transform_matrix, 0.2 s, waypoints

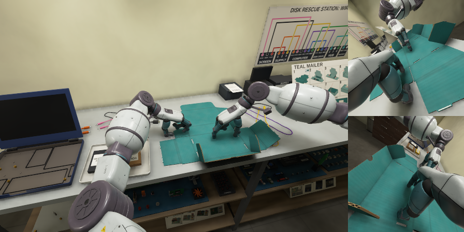R 803 -35 22, 1 0 -100, 11 99 1, 57, tips 21 4 153, 20 109 154, 8 54 91. L 883 179 5, -1 -21 -98, 2 98 -21, 26, tips 24 -26 133, 25 -90 135, 8 -54 93. Base. Camera 249 325 586, 80 -16 -58, -21 -98 -2
right matrix: -0.994 0.106 0.011 0.803 0.106 0.994 0.004 -0.035 -0.010 0.005 -1.000 0.022; gripper: 0.057; thumb: 0.021 0.004 0.153; index: 0.020 0.109 0.154; middle: 0.008 0.054 0.091
left matrix: -1.000 0.017 -0.006 0.883 0.018 0.978 -0.208 0.179 0.002 -0.208 -0.978 0.005; gripper: 0.026; thumb: 0.024 -0.026 0.133; index: 0.025 -0.090 0.135; middle: 0.008 -0.054 0.093
base: 0.000 0.000 0.000

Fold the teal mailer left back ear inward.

right matrix: -0.994 0.107 -0.004 0.804 0.107 0.994 -0.038 -0.037 0.000 -0.038 -0.999 -0.008; gripper: 0.056; thumb: 0.021 0.007 0.153; index: 0.021 0.111 0.155; middle: 0.009 0.054 0.091
left matrix: -1.000 0.009 -0.008 0.886 0.011 0.977 -0.212 0.172 0.006 -0.212 -0.977 -0.005; index: 0.024 -0.090 0.135; middle: 0.008 -0.055 0.093
